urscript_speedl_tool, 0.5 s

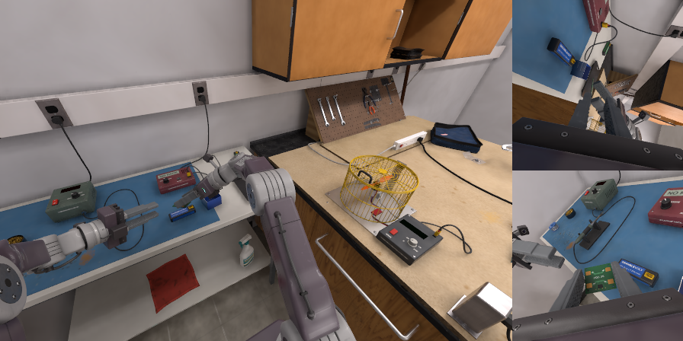R -267 530 538, -83 55 -7, 13 31 94, 49. L -337 504 466, 56 29 77, 14 -96 26, 24. Camera 1575, 0 59 81, 100 0 0

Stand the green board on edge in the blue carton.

speedl(in_tool([0.011, -0.004, -0.005, -0.01, 0.01, 0.07]), a=5) # right
rq_move(160) # right
speedl(in_tool([0.017, -0.013, 0.075, 0.04, 0.02, -0.18]), a=5) # left
rq_move(199) # left
